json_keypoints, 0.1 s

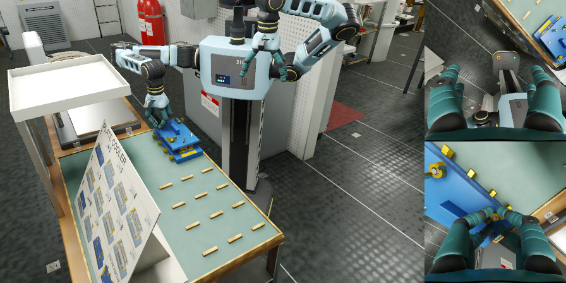R 403 -214 101, 0 -1 -100, 5 -100 1, 3, tips 19 -10 131, 19 10 131, -19 10 131, -19 -10 131. L 372 175 341, 0 0 -100, 0 -100 0, 112, tips 19 66 131, 19 -66 131, -19 -66 131, -19 66 131. Base. Camera 1299 331 710, -78 -28 -56, -33 94 -2
{"right": {"points": [403.8, -213.1, 220.7, 402.9, -202.4, 100.6, 404.1, -225.7, 100.8], "thumb": [18.7, -9.8, 131.2], "index": [18.6, 9.7, 131.0], "middle": [-18.6, 10.0, 130.9], "ring": [-18.6, -10.1, 131.1]}, "left": {"points": [372.3, 175.5, 460.9, 372.1, 109.6, 340.9, 372.1, 241.3, 340.9], "thumb": [18.6, 66.1, 131.0], "index": [18.6, -66.1, 131.0], "middle": [-18.6, -66.1, 131.0], "ring": [-18.6, 66.1, 131.0]}, "base": [0.0, 0.0, 0.000]}

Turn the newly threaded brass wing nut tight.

{"right": {"points": [403.8, -212.4, 218.6, 403.0, -201.6, 98.6, 404.2, -224.7, 98.7], "thumb": [18.7, -9.3, 130.3], "index": [18.6, 9.4, 130.9], "middle": [-18.6, 9.7, 130.8], "ring": [-18.6, -10.0, 131.2]}, "left": {"points": [372.2, 175.6, 460.9, 371.9, 109.6, 341.0, 371.9, 241.3, 340.8]}}
